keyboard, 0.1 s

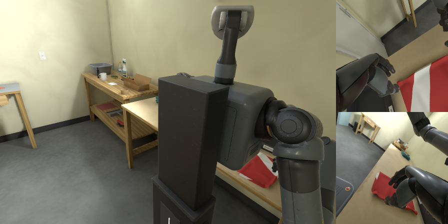R 519 550 612, -13 97 18, -53 -22 82, 33, tips 17 22 123, 26 72 125, 6 72 124, -15 72 121. L 654 550 763, -15 97 17, -72 -22 66, 33, tips 17 -22 123, 26 -72 124, 6 -72 124, -15 -72 121. Base. Camera 1448, 1 40 92, 100 -2 0

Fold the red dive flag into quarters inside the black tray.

R> d5 r3 w3 k1 e3 L> a9 r3 w7 k1 q3 l1 x1
